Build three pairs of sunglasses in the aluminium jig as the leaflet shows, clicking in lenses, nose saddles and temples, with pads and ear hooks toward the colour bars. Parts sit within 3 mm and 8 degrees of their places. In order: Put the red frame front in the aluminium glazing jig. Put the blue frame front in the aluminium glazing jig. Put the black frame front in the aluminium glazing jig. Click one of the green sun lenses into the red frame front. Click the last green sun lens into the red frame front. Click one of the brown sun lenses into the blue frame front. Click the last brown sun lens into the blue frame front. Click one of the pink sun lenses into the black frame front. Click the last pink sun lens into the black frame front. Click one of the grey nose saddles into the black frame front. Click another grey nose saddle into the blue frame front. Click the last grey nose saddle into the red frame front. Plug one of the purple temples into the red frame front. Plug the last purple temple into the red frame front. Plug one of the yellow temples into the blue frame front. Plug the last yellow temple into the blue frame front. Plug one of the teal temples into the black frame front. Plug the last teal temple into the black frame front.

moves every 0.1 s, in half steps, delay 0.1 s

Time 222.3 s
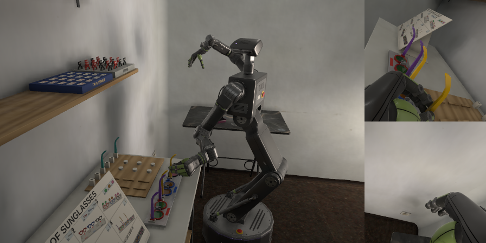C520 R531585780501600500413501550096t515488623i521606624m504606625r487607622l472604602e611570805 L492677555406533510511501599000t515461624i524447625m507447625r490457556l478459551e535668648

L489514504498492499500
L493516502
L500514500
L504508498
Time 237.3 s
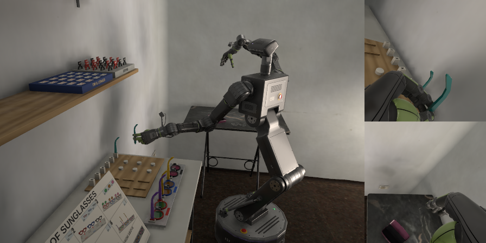C520 R593585797500600499435500576096t515488623i521606624m504606625r487607622l472604602e675570795 L435668637417532546548500588000t514460624i524447626m505446625r490457556l478458551e548663679

hold
hold
hold
hold
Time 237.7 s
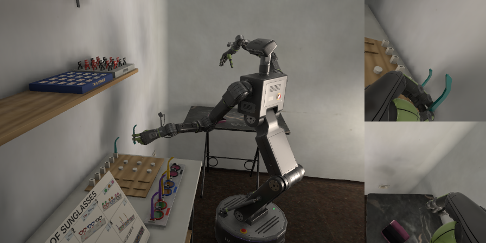C520 R590585798501600499435501576096t515488623i521606624m504606625r487607622l472604602e675570794 L434669637417532546548500588000t514460624i524447626m505446625r490457556l478458551e548663679

hold
hold
hold
hold
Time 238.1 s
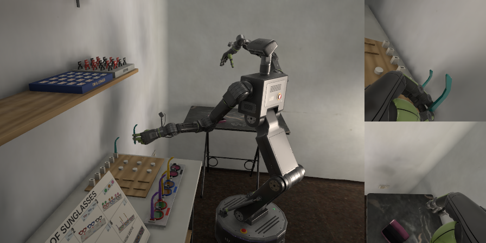C520 R591585798500600499435501576096t515488623i521606624m504606625r487607622l472604602e675570794 L435669636417532546548500588000t514460624i524447626m505446625r490457556l478458551e548663679

L517498483
L534498461
L551500442500498500500i495521489
L562500429500494500500
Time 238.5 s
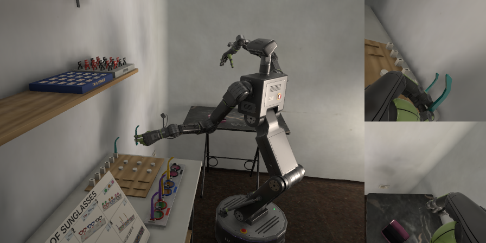C520 R591585798501600499435501576096t515488623i521606624m504606625r487607622l472604602e675570794 L439669631417532545548500588000t514460624i524447626m505446625r490457556l478458551e550665677

L566502424500490500500
L567504423500488500500
L569504423500488500500
L569502423501488503500
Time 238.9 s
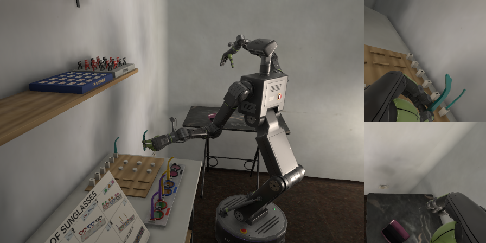C520 R591585798500600499435501576096t515488623i521606624m504606625r487607622l472604602e675570794 L454670614414532538541500591000t514460624i523447626m505446625r490457556l478458551e557670671

L567500423501486503500e525516477
L567500423500486500500e520512480
L566502424500486500500
L567504423500486500500
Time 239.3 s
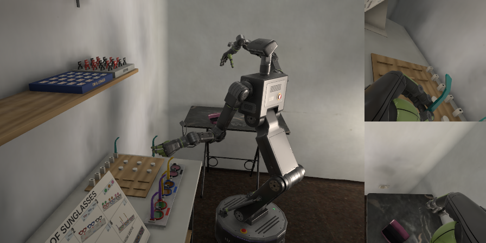C520 R591585798500600499435501576096t515488623i521606624m504606625r487607622l472604602e675570794 L469670597410532529531500595000t514460624i523447626m505446625r490457556l478458551e563674665

R503498499 L569504423500486500500
L567504423500486500500
L566508424500488500500
L564512426500490500500
